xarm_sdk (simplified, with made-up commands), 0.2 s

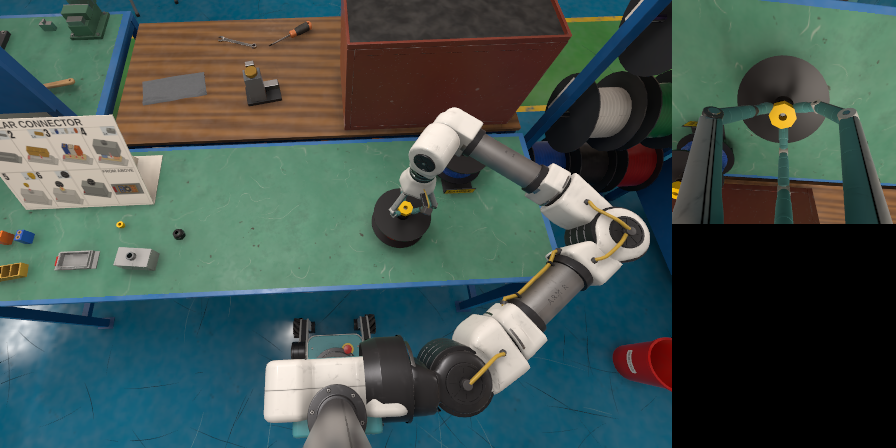R 459 -219 140, 1 0 -100, 42 91 0, 33, tips 0 -24 198, 19 11 198, -19 10 199. Base. Camera 95 -10 984, 36 -1 -93, -5 -100 0
arm.set_servo_cartesian([459.1, -219.0, 140.2, 179.7, 0.4, 155.0])
arm.set_gripper_position(158)
arm.move_thumb(0.0, -24.2, 198.0)
arm.move_index(19.1, 10.5, 198.3)
arm.move_middle(-19.4, 10.3, 198.6)
base.move(0.0, 0.0, 0.0)

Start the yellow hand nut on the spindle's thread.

arm.set_servo_cartesian([456.9, -219.9, 137.9, 179.9, -0.1, 156.5])
arm.set_gripper_position(75)
arm.move_thumb(0.0, -25.2, 198.0)
arm.move_index(19.1, 10.5, 199.3)
arm.move_middle(-19.4, 10.3, 199.7)
base.move(0.0, 0.1, 0.0)
